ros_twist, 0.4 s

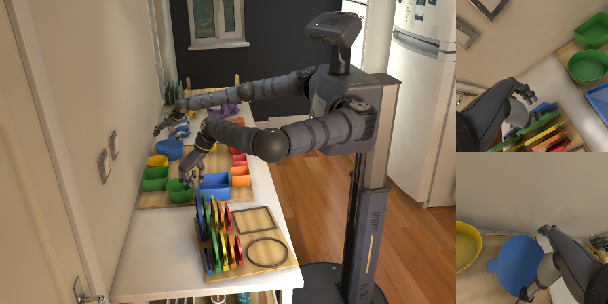R 712 -488 97, 0 0 -100, 79 -62 0, 96, tips 15 -36 106, 21 130 107, 4 131 108, -12 131 104, -30 124 85. L 589 87 185, -16 1 -99, -99 -6 16, 20, tips 15 -29 124, 24 -64 126, 6 -64 126, -10 -41 64, -22 -40 59. Base. Camera 563 1279 894, -7 -89 -45, -99 11 -5

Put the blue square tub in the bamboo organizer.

right_twist: {linear: {x: 0.000, y: 0.000, z: 0.000}, angular: {x: 0.00, y: 0.00, z: 0.00}}
right_gripper: {position: 0.096}
right_thumb: {thumb_x: 0.000, thumb_y: 0.000, thumb_z: 0.000}
right_index: {index_x: 0.000, index_y: 0.000, index_z: 0.000}
right_middle: {middle_x: 0.000, middle_y: 0.000, middle_z: 0.000}
right_ring: {ring_x: 0.000, ring_y: 0.000, ring_z: 0.000}
right_little: {little_x: 0.000, little_y: 0.000, little_z: 0.000}
left_twist: {linear: {x: -0.031, y: -0.101, z: -0.003}, angular: {x: 0.02, y: 0.04, z: -0.68}}
left_gripper: {position: 0.026}
left_thumb: {thumb_x: 0.000, thumb_y: 0.000, thumb_z: 0.000}
left_index: {index_x: 0.000, index_y: 0.000, index_z: 0.000}
left_middle: {middle_x: 0.000, middle_y: 0.000, middle_z: 0.000}
left_ring: {ring_x: 0.000, ring_y: 0.003, ring_z: 0.003}
left_little: {little_x: 0.000, little_y: 0.003, little_z: 0.001}
cmd_vel: {linear: {x: 0.000, y: 0.000}, angular: {z: 0.000}}
